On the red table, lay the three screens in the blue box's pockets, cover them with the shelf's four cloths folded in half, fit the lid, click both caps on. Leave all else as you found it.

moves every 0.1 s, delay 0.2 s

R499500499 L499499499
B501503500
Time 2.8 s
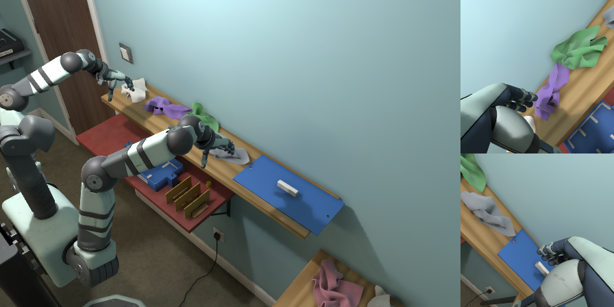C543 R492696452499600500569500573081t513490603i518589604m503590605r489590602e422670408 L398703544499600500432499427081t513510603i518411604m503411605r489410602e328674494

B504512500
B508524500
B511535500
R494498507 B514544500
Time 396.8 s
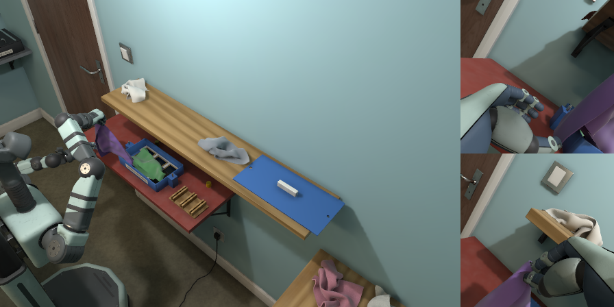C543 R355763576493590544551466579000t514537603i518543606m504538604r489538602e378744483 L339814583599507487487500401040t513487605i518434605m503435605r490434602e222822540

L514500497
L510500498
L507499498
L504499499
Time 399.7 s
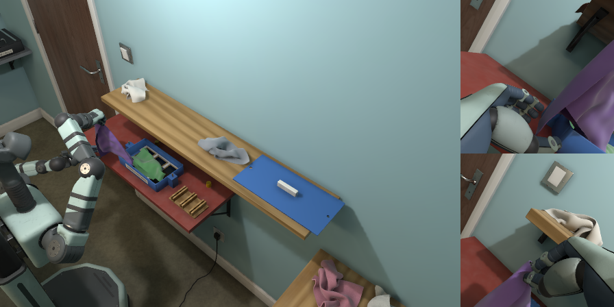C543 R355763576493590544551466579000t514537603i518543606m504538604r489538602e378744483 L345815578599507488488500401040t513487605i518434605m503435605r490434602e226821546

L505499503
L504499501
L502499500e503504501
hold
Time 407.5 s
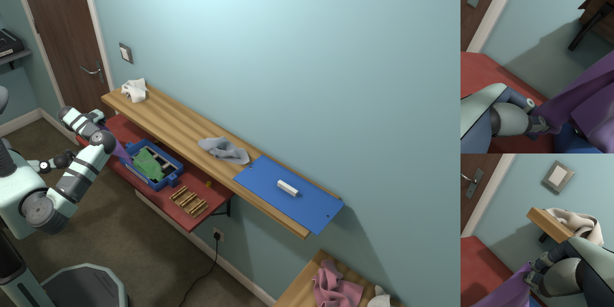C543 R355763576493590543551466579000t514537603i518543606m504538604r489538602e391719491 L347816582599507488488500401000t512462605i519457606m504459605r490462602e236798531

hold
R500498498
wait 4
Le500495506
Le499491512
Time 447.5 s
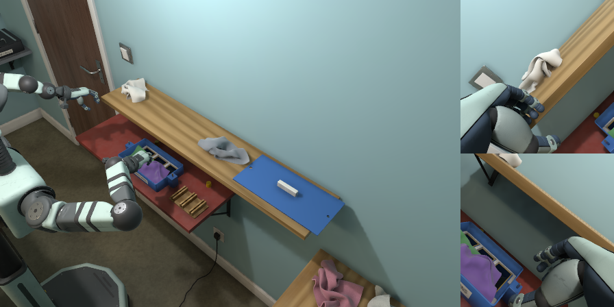C543 R413770518493591540556471578064t514500606i516581607m503573606r490565603e427723416 L350745583532593516434534433036t512485604i518437605m503436605r490436602e251695553

hold
R499498499 L499498500
R499493499e500494500 L499492500e501493501
R499485499e500486500 L499485499e501485501
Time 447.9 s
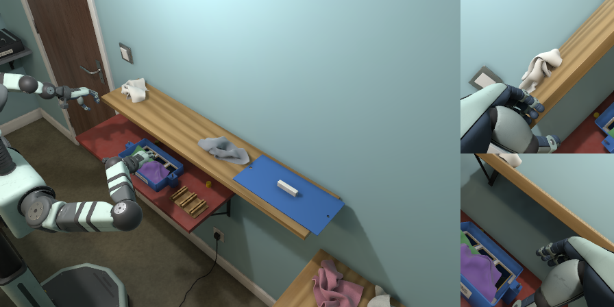C543 R413770518493591540556471578081t513490603i517586605m503589606r489590602e427723416 L350745583532593516434534433036t512485604i518437605m503436605r490436602e251695553

R499478499e500480500 L499479498e502479500
R499474499e499478500 L499474498e501478499
R499475499e499478500 L499474499e501478499
R500478499e500479500 L499478500e502479500
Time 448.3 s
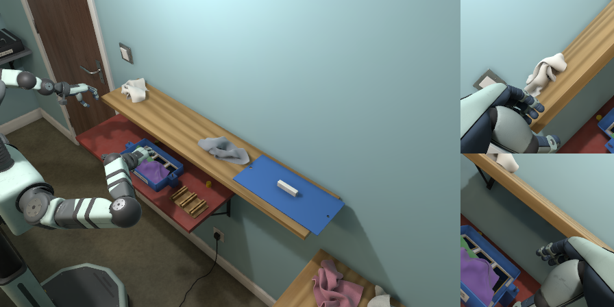C543 R413764518492591540556471578081t513489603i517586605m503590606r489590602e427718416 L350739583532593516434534433036t512485604i518437605m503436605r490436602e251689552

R500480499e500480500 L499481500e502480501
R499480500e500481500 L500481499e502480501
R499481499e500482501 L499481499e501481501
R499480499e500481500 L499480499e501480501
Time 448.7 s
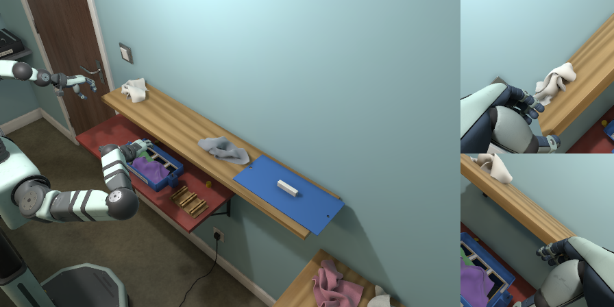C543 R413754518492591540556471578081t513489603i517586605m503590606r489590602e427708416 L350729584532593516434534433036t512485604i518437605m503436605r490436602e251680552

R499479499e500480500 L499479499e501480501
R499480499e500480501 L499479498e502480501
R499482499e501482501 L499482499e502480502
R499487499e501486501 L499488499e502483503
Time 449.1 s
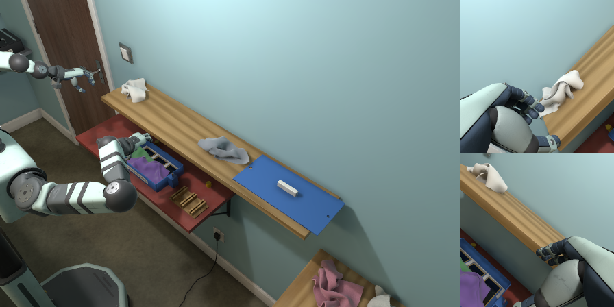C543 R413746518492591540556471578081t513489603i517586605m503590606r489590602e427699416 L350720584532593516434534433036t512485604i518437605m503436605r490436602e251671552

Re501493500 L499495499
hold
hold
hold
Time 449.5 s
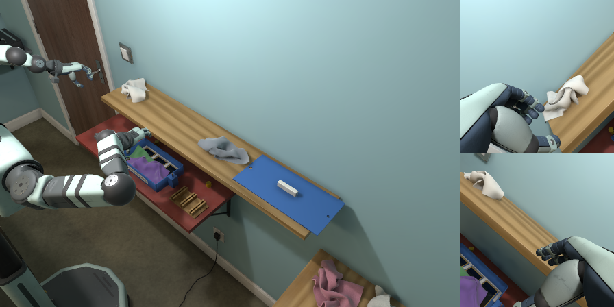C543 R413740518493591540556471578081t513489603i517586605m503590606r489590602e427693416 L350715583532593516434534433036t512485604i518437605m503436605r490436602e251665553

hold
L500498500t500502500i500498500m500498500r500498500
L502498501t500504500i500496500m500496500r500496500e504503505
L506499504499500501500r500496500e508505509
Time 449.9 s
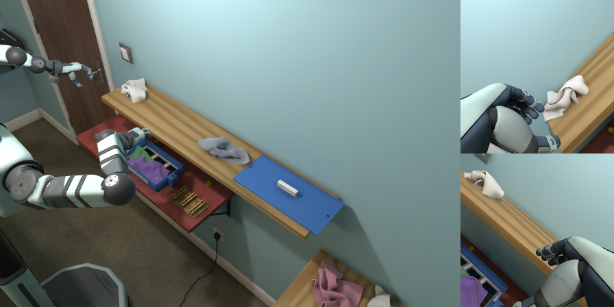C543 R413740518492591540556471578081t513489603i517586605m503590606r489590602e427693416 L350715583532593516434534433036t512485604i518437605m503436605r490436602e251665553

L510499509498501502500e514505512
L517499515498501503500e521502512
L522499519497501504500e528496509
L526498521496502505500e534493506
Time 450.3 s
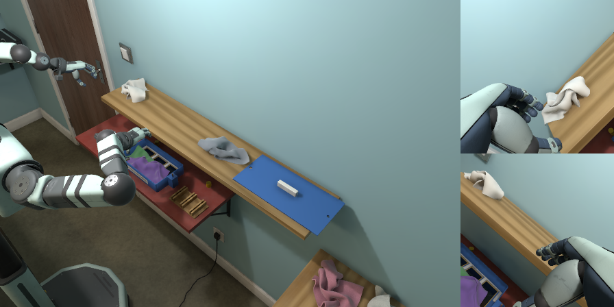C543 R413740518493591540556471578081t513489603i517586605m503590606r489590602e427693416 L354715587530594514433531433043t512488604i518433605m503432605r490432602e254666556

L527497522496502505500e537493504
L526498522496501505500e538496504
L523498519497501504500e536498502
L518499515498501503500e530497499
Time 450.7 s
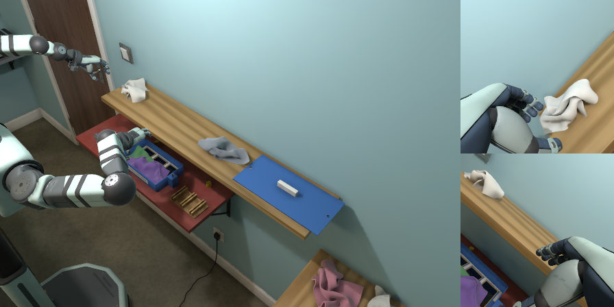C543 R413741518493591540556471578081t513489603i517586605m503590606r489590602e427693416 L365715597523597507429522432043t512489604i518433605m503432605r490432602e268664559

L512499511498501502500
L506498506
L502499502
L499499500500500500500
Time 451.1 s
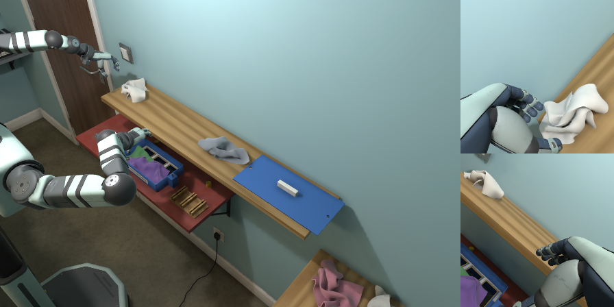C543 R413740518492591540556471578081t513489603i517586605m503590606r489590602e427693416 L373715603518598503428515433043t512489604i518433605m503432605r490432602e280663559

hold
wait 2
L499499500
L497500502
L493501506498501498500
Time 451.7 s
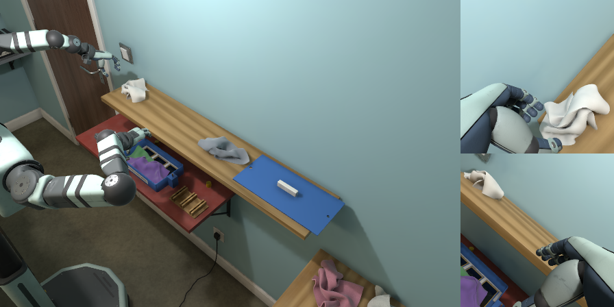C543 R413740518493591540556471578081t513489603i517586605m503590606r489590602e427693416 L373714604518598503428515433043t512489604i518433605m503432605r490432602e282663559

L488503510496501496500
L482505517495501495500
L478507522493501494500
L475508526492502492500
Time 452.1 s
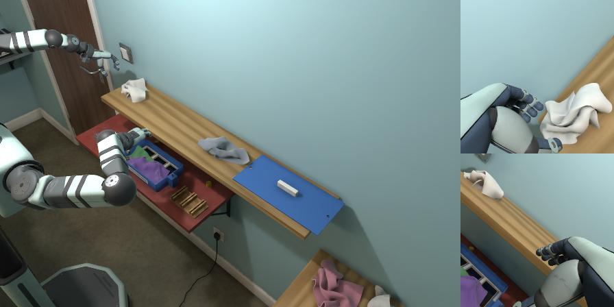C543 R413740518492591540556471578081t513489603i517586605m503590606r489590602e427693416 L371715606521598500427515433043t512489604i518433605m503432605r490432602e278665561

L473509528491502492500
L473509529491502492500
L474509527491502492500
L475508525491502492500
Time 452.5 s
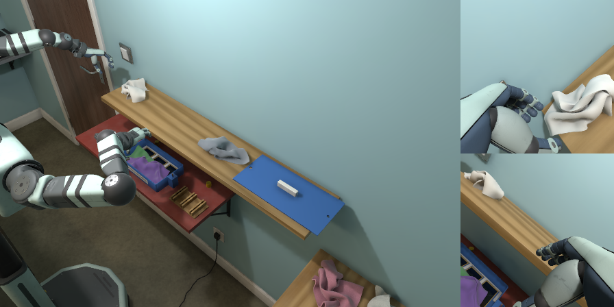C543 R413740518492591540556471578081t513489603i517586605m503590606r489590602e427693416 L361719617531594488427515433043t512489604i518433605m503432605r490432602e269673566

L477507523492501492500
L482506518494501494500
L488504512496501496500
L493502506
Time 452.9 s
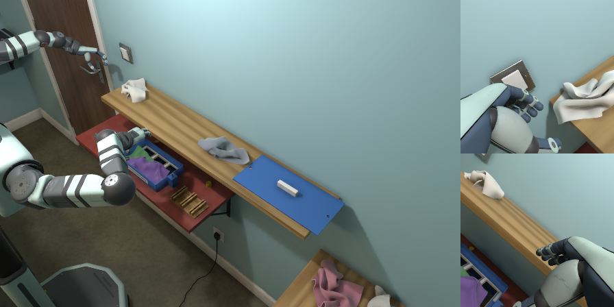C543 R413740518493591540556471578081t513489603i517586605m503590606r489590602e427693416 L351723628542587475428515433043t512489604i518433605m503432605r490432602e265682570

L497500501499500499500
hold
hold
hold
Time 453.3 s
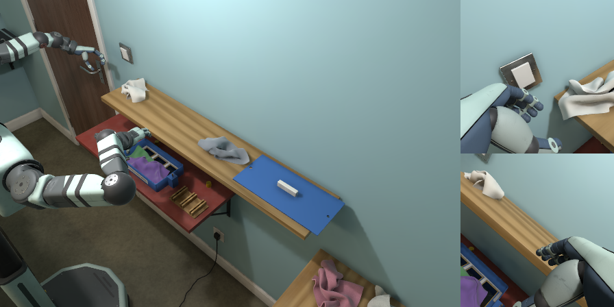C543 R413740518493591540556471578081t513489603i517586605m503590606r489590602e427693416 L347724632545584470427515433043t512489604i518433605m503432605r490432602e265685571

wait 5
L500499498
L500500498501500499500
L500502498503501497500
L500504499505502495500
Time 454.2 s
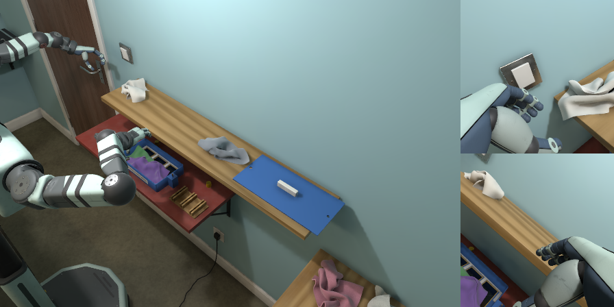C543 R413740518493591540556471578081t513489603i517586605m503590606r489590602e427693416 L347724632545584471427515433043t512489604i518433605m503432605r490432602e265685571

L500507499508503493500
L501509499510503491500
L501511499511504489500
L501512499512504488500
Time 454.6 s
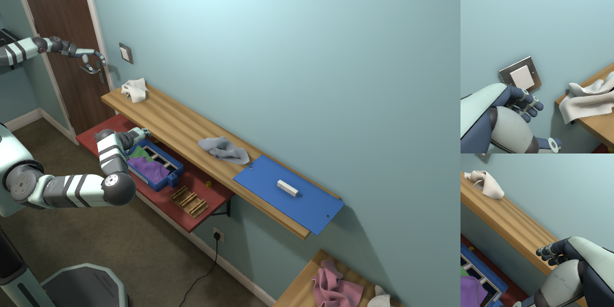C543 R413740518493591540556471578081t513489603i517586605m503590606r489590602e427693416 L348727632551583477427527437044t512489604i518433605m503432605r490432602e261688572

L502512499513504488500
L502512499513504488500
L501513499512505488500
L502513499512505488500
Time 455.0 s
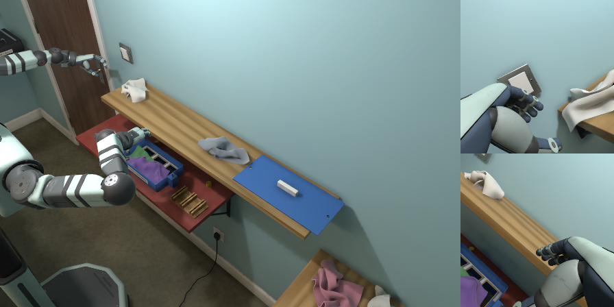C543 R413740518493591540556471578081t513489603i517586605m503590606r489590602e427693416 L350732633564576488430551449044t512489604i518433605m503432605r490432602e256697573

L502513499512504488500
L502512499512504488500
L502512499513504488500
L502513499513504488500
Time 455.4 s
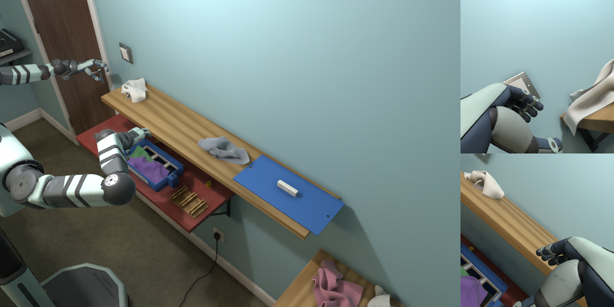C543 R413740518493591540556471578081t513489603i517586605m503590606r489590602e427693416 L351738633576565497438570465044t512489604i518433605m503432605r490432602e257706574

L503513499512505488500
L504512498511505488500
L505512498511504489500
L507512498509502490500
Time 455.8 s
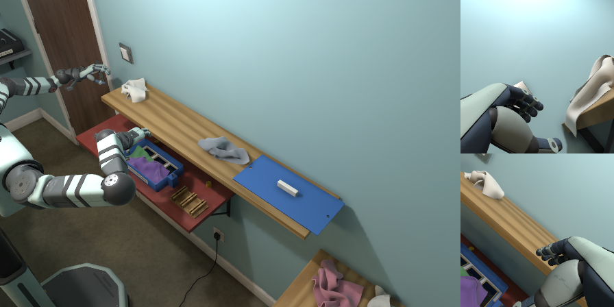C543 R413740518493591540556471578081t513489603i517586605m503590606r489590602e427693416 L353743634586551502450585484044t512489604i518433605m503432605r490432602e265719576

L509511497506501492500
L511509497504501494500
L513507497502500494500
L514505497501500495500
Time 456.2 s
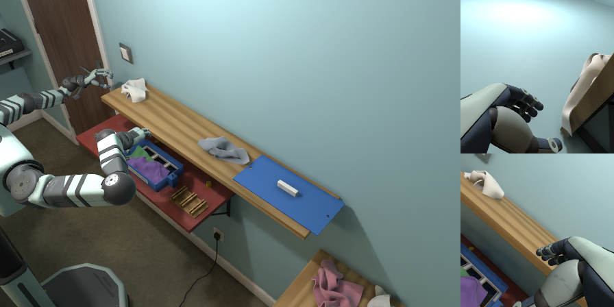C543 R413740518493591540556471578081t513489603i517586605m503590606r489590602e427693416 L356747634592539504462592497044t512489604i518433605m503432605r490432602e280738574

L513502498501500497500
L513501497501500498500
L512499497
L511498497500500499500
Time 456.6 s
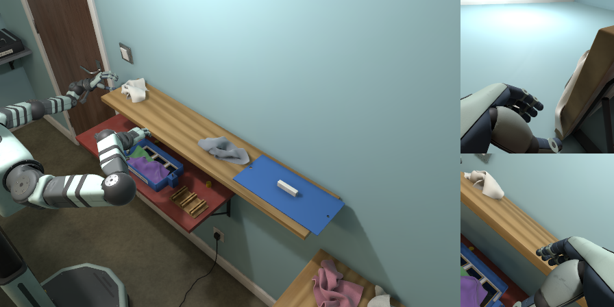C543 R413740518493591540556471578081t513489603i517586605m503590606r489590602e427693416 L363750634594533504467595499044t512489604i518433605m503432605r490432602e290743571

L510498498
L510498498
L509497498
L508498498
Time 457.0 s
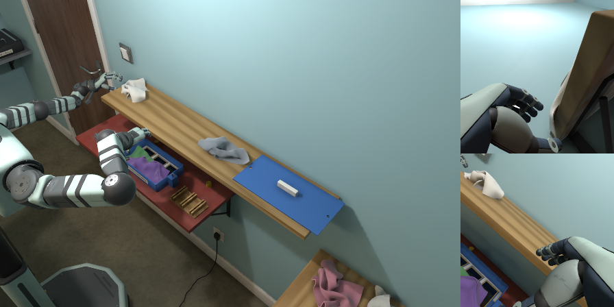C543 R413740518493591540556471578081t513489603i517586605m503590606r489590602e427693416 L368750633595531504469595499044t512489604i518433605m503432605r490432602e294743570

L506498498
L504498498
L502498498
hold
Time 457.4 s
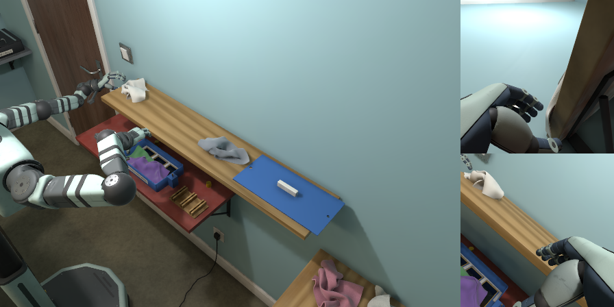C543 R413740518493591540556471578081t513489603i517586605m503590606r489590602e427693416 L371750634595531504469595499044t512489604i518433605m503432605r490432602e297742570

L499499497
L499499497
hold
hold
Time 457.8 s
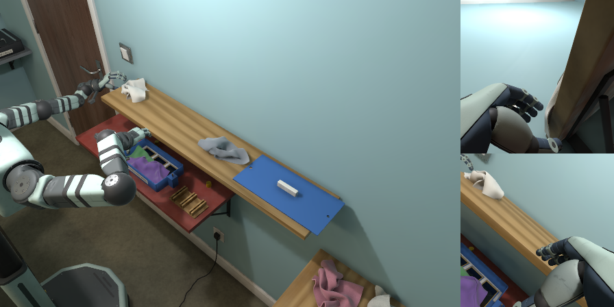C543 R413740518493591540556471578081t513489603i517586605m503590606r489590602e427693416 L372750634595531504469595499044t512489604i518433605m503432605r490432602e298742569

hold
hold
L498498497
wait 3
Lt500495500i500503500m500503500r500504500
